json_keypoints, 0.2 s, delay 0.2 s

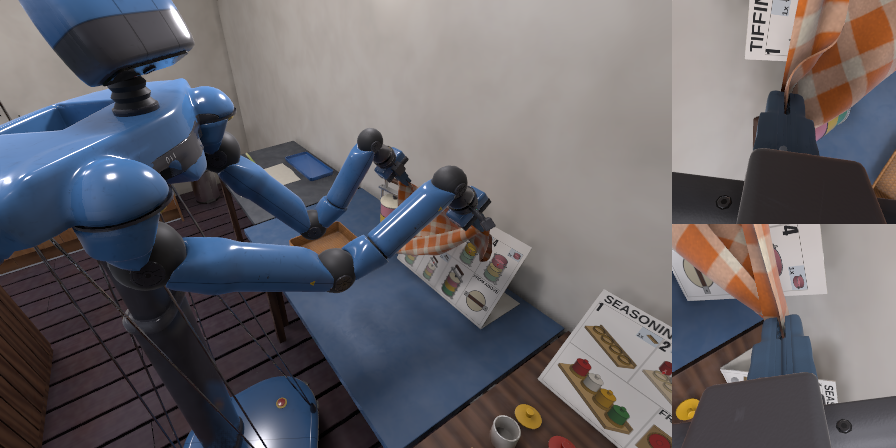R 765 96 1202, 55 32 -77, 68 36 64, 4. L 615 375 1200, 55 32 -77, -67 -38 -64, 2. Base. Camera 403 -655 1749, -2 82 -57, 100 -1 -6
{"right": {"points": [698.3, 57.6, 1294.3, 756.3, 91.5, 1194.1, 772.8, 100.1, 1209.5]}, "left": {"points": [549.1, 336.6, 1292.1, 607.8, 370.4, 1192.4, 622.7, 378.9, 1206.6]}, "base": [0.0, 0.0, 0.000]}

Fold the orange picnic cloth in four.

{"right": {"points": [712.9, 59.7, 1296.8, 771.6, 92.8, 1196.7, 788.9, 102.5, 1213.4]}, "left": {"points": [545.9, 349.6, 1294.0, 605.9, 385.1, 1195.8, 619.2, 392.7, 1208.7]}}
